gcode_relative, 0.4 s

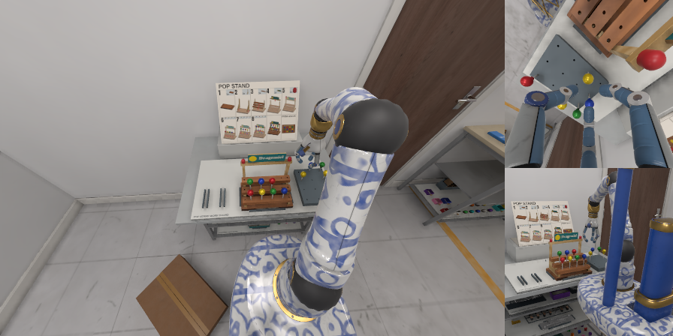R 503 -133 184, -1 -1 -100, 98 22 -1, 37, tips 0 -27 147, 23 13 146, -22 13 146. Base. Camera 17 146 738, 64 -4 -77, -7 -100 0

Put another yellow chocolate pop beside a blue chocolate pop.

G91 G1 X0.4 Y-3.8 Z-66.3 A-0.5 B-0.1 C1.9 S37.4
